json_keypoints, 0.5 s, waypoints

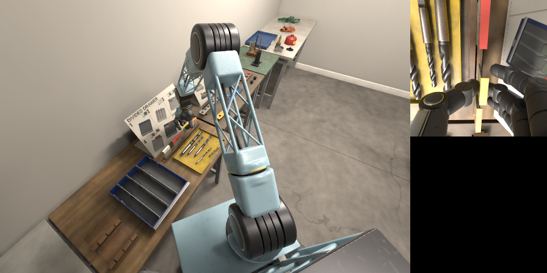R 778 16 95, 5 3 -100, 81 58 6, 0, tips 0 -8 175, 30 27 178, 0 11 176, -30 27 178. Camera 12 175 942, 59 -23 -78, -36 -93 0
{"arm": {"points": [772.4, 12.2, 215.2, 770.3, 9.9, 94.8, 786.5, 21.6, 96.0], "thumb": [0.0, -8.4, 174.6], "index": [30.3, 26.9, 178.1], "middle": [0.0, 11.0, 175.6], "ring": [-30.3, 27.4, 178.2]}}

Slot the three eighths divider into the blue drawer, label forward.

{"arm": {"points": [710.1, 55.5, 285.7, 731.2, 60.6, 167.2, 746.8, 72.1, 172.2], "thumb": [0.0, 7.1, 167.1], "index": [30.3, 27.2, 178.1], "middle": [0.0, -4.7, 168.1], "ring": [-30.3, 27.8, 178.3]}}
